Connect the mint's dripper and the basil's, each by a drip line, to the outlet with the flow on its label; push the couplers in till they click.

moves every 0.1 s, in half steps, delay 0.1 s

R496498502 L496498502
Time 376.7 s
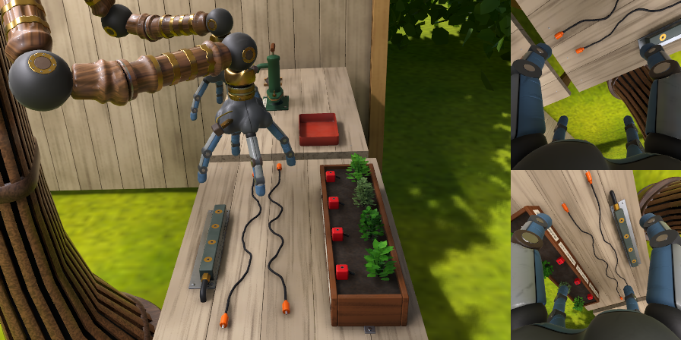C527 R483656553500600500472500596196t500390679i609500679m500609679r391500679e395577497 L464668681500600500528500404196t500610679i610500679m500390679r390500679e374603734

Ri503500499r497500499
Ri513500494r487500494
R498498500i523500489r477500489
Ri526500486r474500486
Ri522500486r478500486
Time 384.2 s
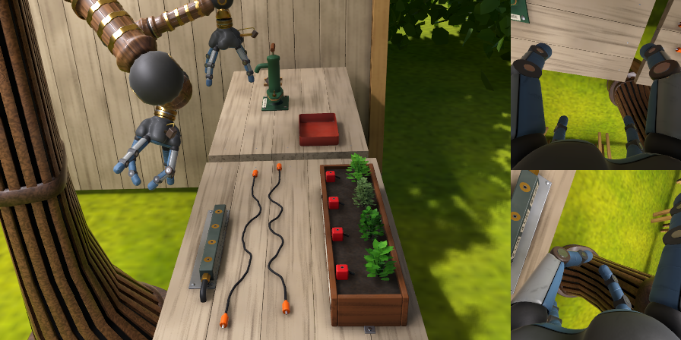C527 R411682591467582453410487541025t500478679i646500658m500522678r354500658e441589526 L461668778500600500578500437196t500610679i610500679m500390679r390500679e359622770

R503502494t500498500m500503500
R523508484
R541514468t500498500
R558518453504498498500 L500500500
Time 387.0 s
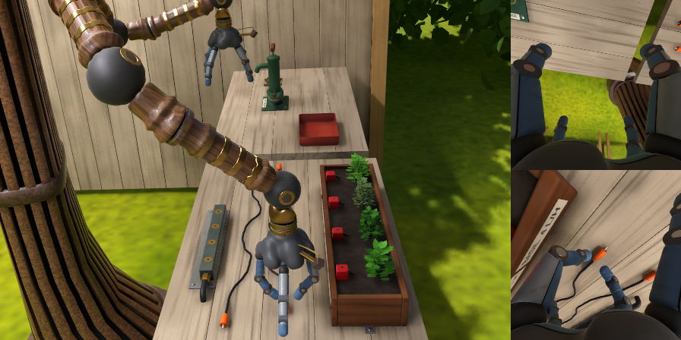C527 R503723518500600500400500509030t500475679i646500658m500525678r354500658e426581509 L460668777500600500578500437196t500610679i610500679m500390679r390500679e359622770

hold
R496498504
R497496506
hold
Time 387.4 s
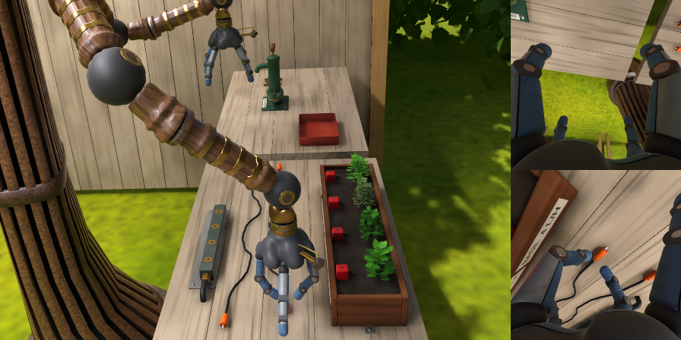C527 R503723519500600500400500510030t500475679i646500658m500525678r354500658e426581509 L461668778500600500578500437196t500610679i610500679m500390679r390500679e359622770

hold
hold
Re498510504
R498498502e481530508
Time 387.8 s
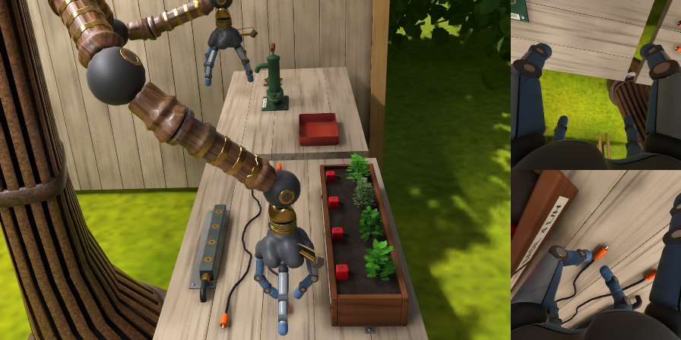C527 R503723519500600500400500510030t500475679i646500658m500525678r354500658e425582509 L461668778500600500578500437196t500610679i610500679m500390679r390500679e359622770

Re469546513
Re467548517
Re470548519
Re472550523
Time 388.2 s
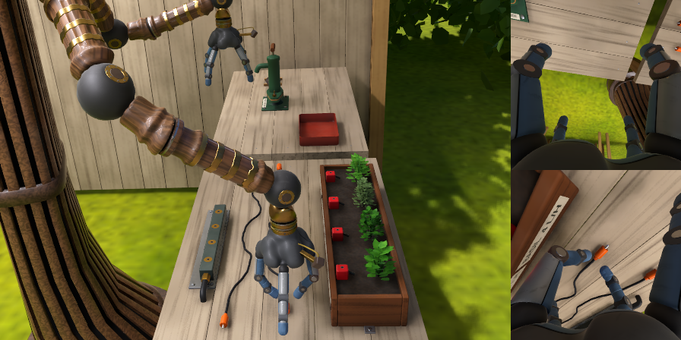C527 R503723519500600501400500509030t500475679i646500658m500525678r354500658e417592512 L461668777500600500578500437196t500610679i610500679m500390679r390500679e359622770

Re474548526
Re476546528
Re479546532
Re481546536
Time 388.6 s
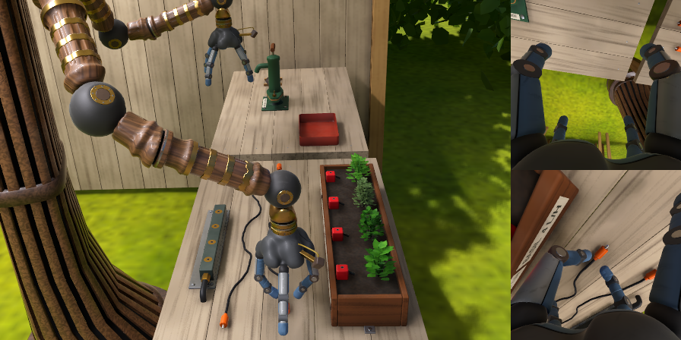C527 R503723519500600501400500509030t500475679i646500658m500525678r354500658e411602518 L461668778500600500578500437196t500610679i610500679m500390679r390500679e359622770

Re485542535
Re492530527
hold
hold
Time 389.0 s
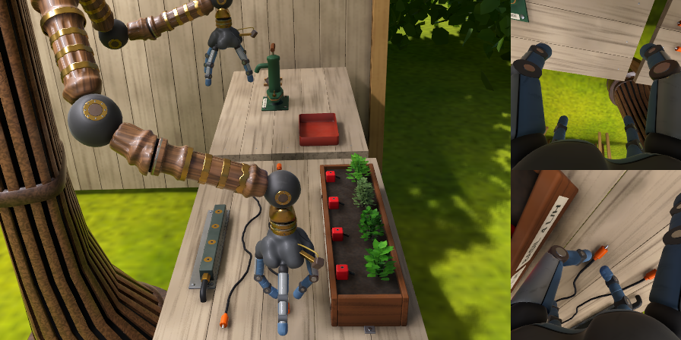C527 R503723519500600501400500510030t500475679i646500658m500525678r354500658e408609523 L461668778500600500578500437196t500610679i610500679m500390679r390500679e359622770

R498498500
R495498494498510500500
R495498488498522500500
R493496489500526500500
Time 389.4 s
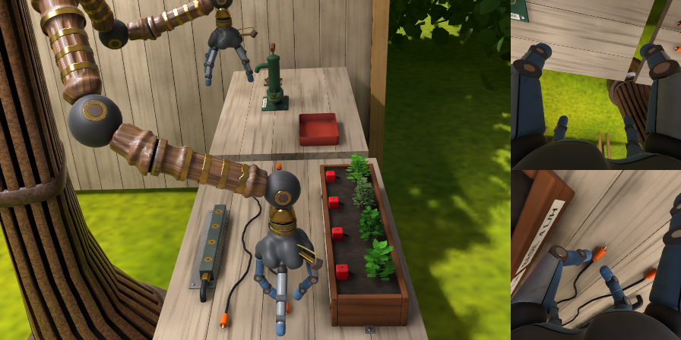C527 R503723518500600500402500518030t500475679i646500658m500525678r354500658e407609523 L461668777500600500578500437196t500610679i610500679m500390679r390500679e359622770

R493498489500524500500
R495514492498514500500
R498530498
R498528502
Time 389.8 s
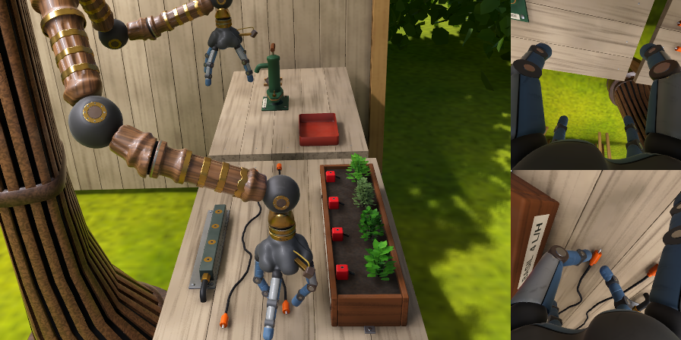C527 R502726516500600499404500529030t500475679i646500658m500525678r354500658e409610525 L460668777500600500578500437196t500610679i610500679m500390679r390500679e359622770

R498518500
R498510500
R496506502
R496502502
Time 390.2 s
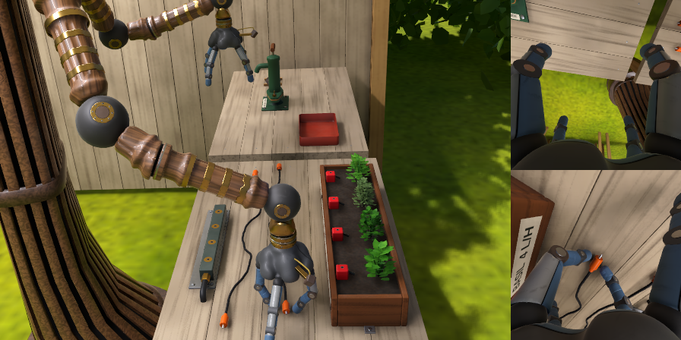C527 R502730516500600499404500529030t500476678i646500658m500525678r354500658e410611526 L461668778500600500578500437196t500610679i610500679m500390679r390500679e359622770

hold
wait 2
R496504500m500500501
R496508500
Rt500499501
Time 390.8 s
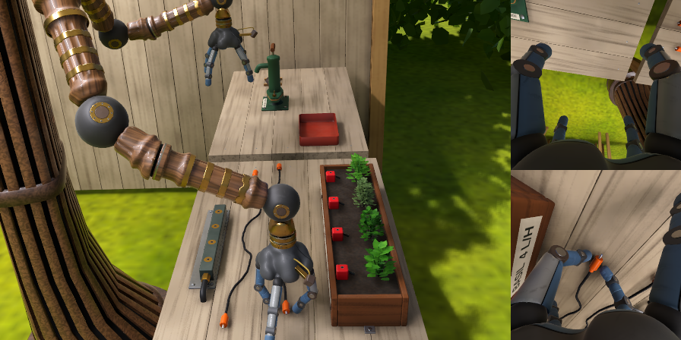C527 R502730516500600499404500529029t500476678i646500658m500525678r354500658e410611527 L461668778500600500578500437196t500610679i610500679m500390679r390500679e359622770

hold
hold
R496500502m500501501
R496494502t500502501m500498501
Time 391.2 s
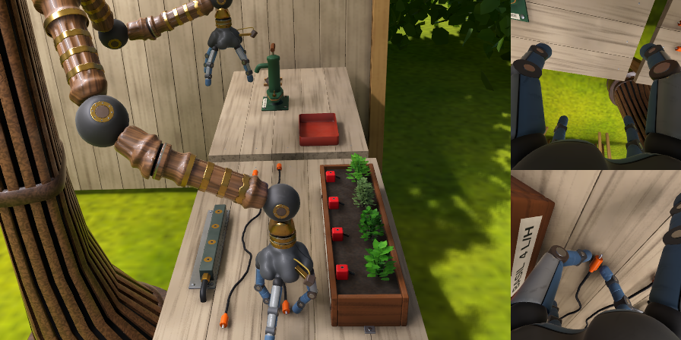C527 R502730516500600499404500529029t500475679i646500658m500524679r354500658e410611527 L461668778500600500578500437196t500610679i610500679m500390679r390500679e359622770

R496492502t500505500m500495500
Rt500506500m500494500
Rt500506499m500494499
Rt500506500m500494500
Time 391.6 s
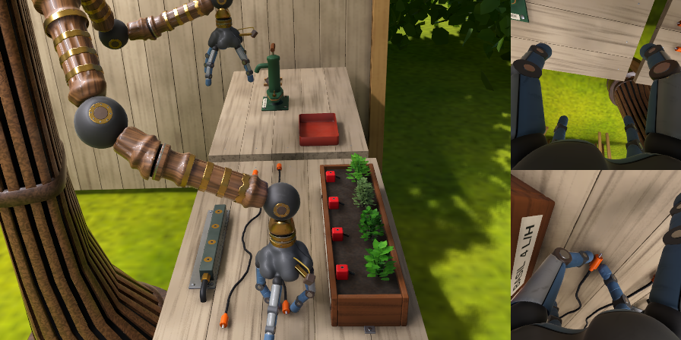C527 R502729516500600499404500529018t500481679i646500658m500519679r354500658e409611526 L461668778500600500578500437196t500610679i610500679m500390679r390500679e359622770

Rt500505500m500494500
Rt500501499m500498499
Rt500503497i497500503m500493495r503500503
Rt500504496i493500506m500491494r507500506
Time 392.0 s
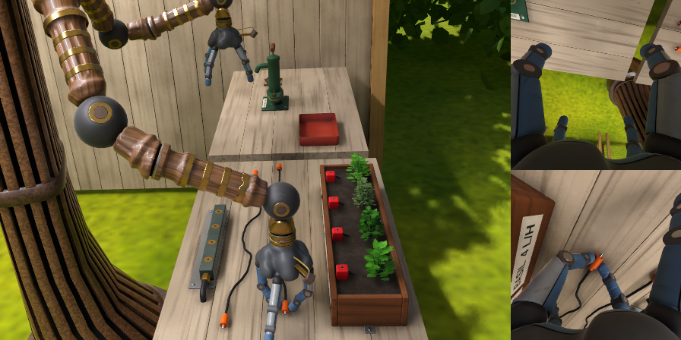C527 R502729516500600499404500529015t500483679i646500658m500517679r354500658e409611526 L461668778500600500578500437196t500610679i610500679m500390679r390500679e359622770

Rt500506497
Ri492500506m500494497r508500506
Ri492500506r508500506
Ri492500506r508500506
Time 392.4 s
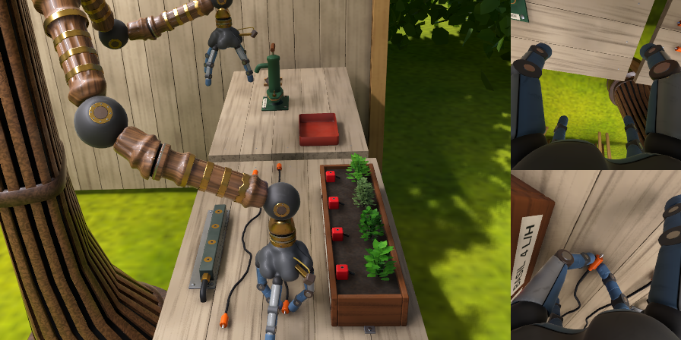C527 R502729516500600499404500529012t500484678i636500665m500516678r364500665e409611526 L461668778500600500578500437196t500610679i610500679m500390679r390500679e359622770

Ri492500505m501493497r508500505
Ri493500505r507500504
R498498500
Ri495500503r506500504
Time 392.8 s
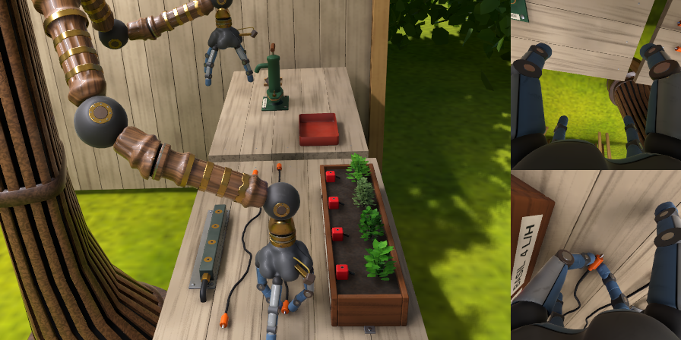C527 R502729516500600499404500529012t500484678i628500671m500516679r373500671e409611526 L461668778500600500578500437196t500610679i610500679m500390679r390500679e359622770

Ri499500501r506500503
hold
hold
R498476500i503500498
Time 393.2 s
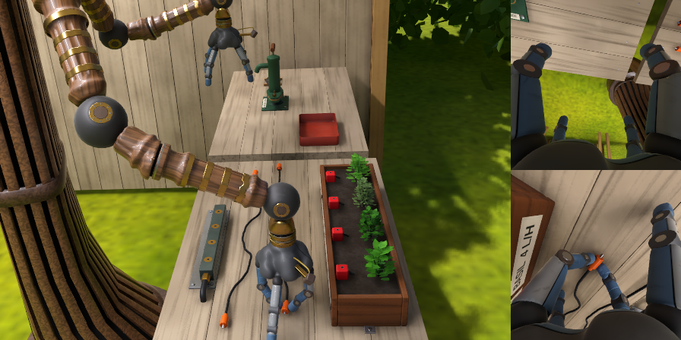C527 R502729516500600499404500529012t500484678i628500672m500516679r379500674e409611526 L461668778500600500578500437196t500610679i610500679m500390679r390500679e359622770

R496454500i504500497
R494430503
R491414509502504500500
R480420520500518500500t500504498i498500501
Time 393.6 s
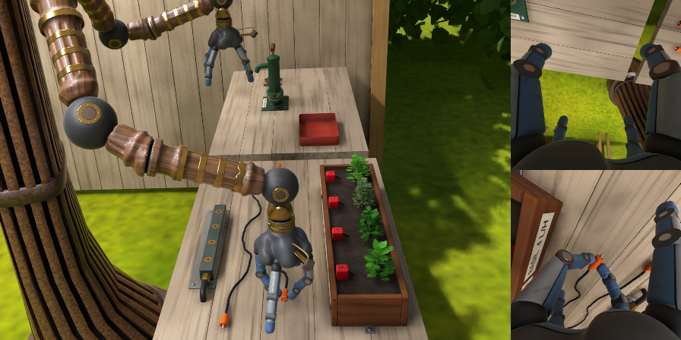C527 R501715516500600499405501530012t500484678i631500669m500516679r379500674e402609521 L461668777500600500578500437196t500610679i610500679m500390679r390500679e359622770

R469438531500536500500
R469462535502552502500i496500502
R471482533502564502500i496500502
R474494528500568502500i496500502
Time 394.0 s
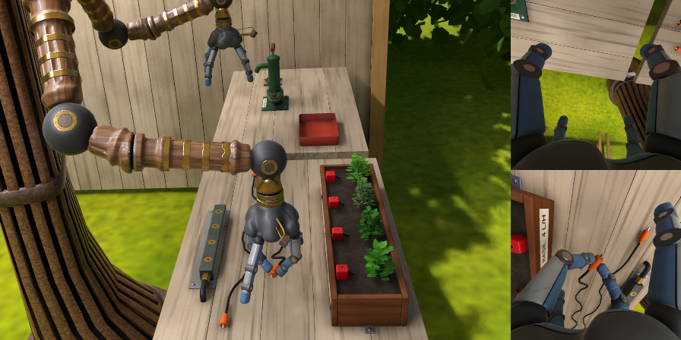C527 R495706523500600500422501563012t500484678i627500672m500516679r379500674e392614524 L460668778500600500578500437196t500610679i610500679m500390679r390500679e359622770

R476498526500570502500i495500502
R476500524500570502500
R478500522500566500500i497500502
R481500518500556500500
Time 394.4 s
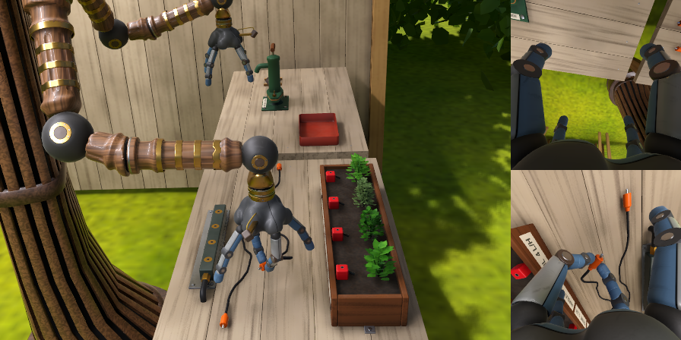C527 R490706529500600500471500596012t500484678i622500674m500516679r379500674e387623535 L461668778500600500578500437196t500610679i610500679m500390679r390500679e359622770

R485500515500546502500e496528549
R489500513500544500500e503540574
R487500515498552500500e505548602
R482500520498562502500e510546616
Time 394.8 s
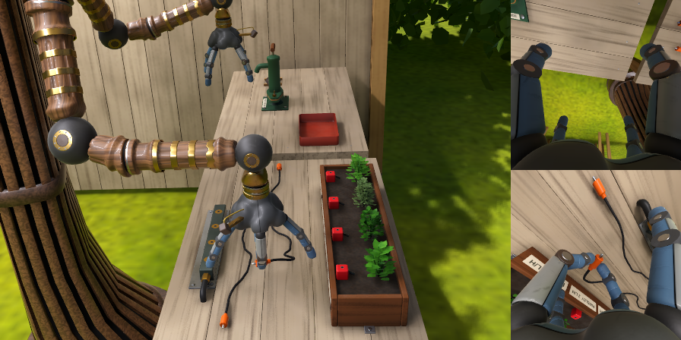C527 R488706531500600500504500600013t500484678i622500675m500516679r379500674e386632552 L461668777500600500578500437196t500610679i610500679m500390679r390500679e359622770

R480502520498566502500e514538613
R480502520498568500500e513526601
R482502520498568500500e511518583
R481502518498568500500e508512566
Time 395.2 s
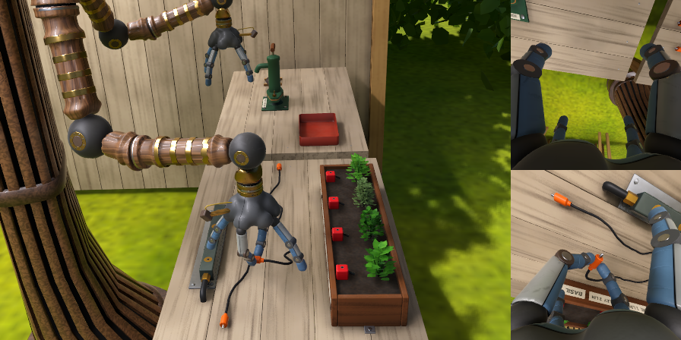C527 R484706536500600501560499580013t500484678i622500675m500516679r379500674e388638575 L461668778500600500578500437196t500610679i610500679m500390679r390500679e359622770

R481502518498568502500e502508550
R483500518500568502500
R483502518500568500500
R481502516498568500500
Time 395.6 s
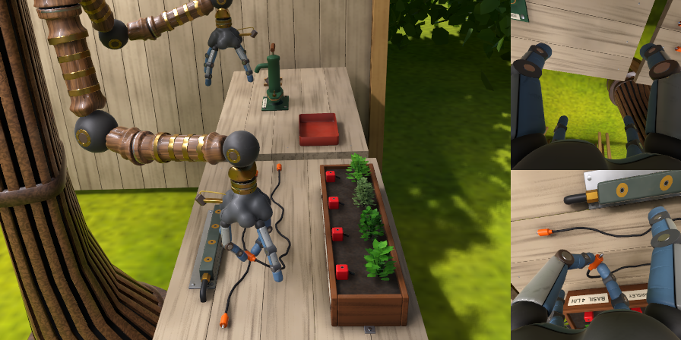C527 R480707539500600501590500544013t500484678i621500675m501516679r379500674e387640585 L461668778500600500578500437196t500610679i610500679m500390679r390500679e359622770

R481500518500568500500m499492496
R483500518500568500500
R483502518500568500500
R481502518500566500500
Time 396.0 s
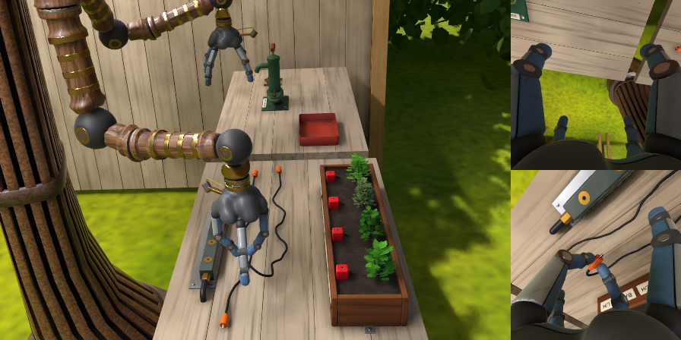C527 R476707544500600501599500486012t500484678i621500675m500516679r379500674e384640592 L461668778500600500578500437196t500610679i610500679m500390679r390500679e359622770

R481500518500566502500
R481500518500568502500
R481502518500568500500
R480502520500568500500
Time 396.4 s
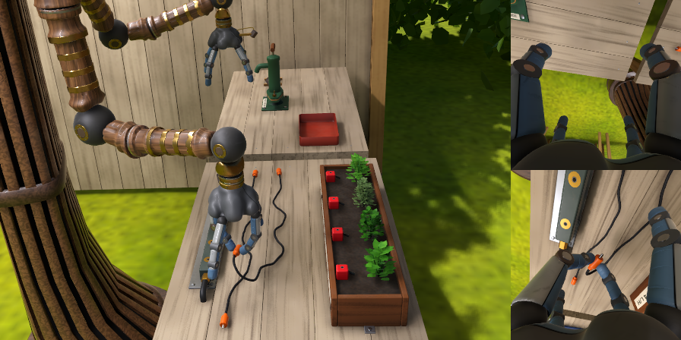C527 R473708548500600501582500443012t500484678i621500675m500516679r379500674e382640598 L461668778500600500578500437196t500610679i610500679m500390679r390500679e359622770

R478502520500568500500
R478502522500568500500
R478502522500568500500
R476502524500568500500
